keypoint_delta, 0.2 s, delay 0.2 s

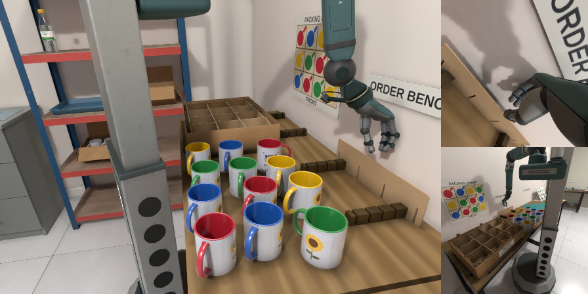R 413 311 654, 5 96 -28, 99 0 16, 17, tips 15 30 124, 21 63 126, 4 62 125. Base. Camera 442, -2 41 91, 100 5 0

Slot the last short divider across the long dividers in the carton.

R501535500496499499505500501t500500500i500500500m500503500 B500500500
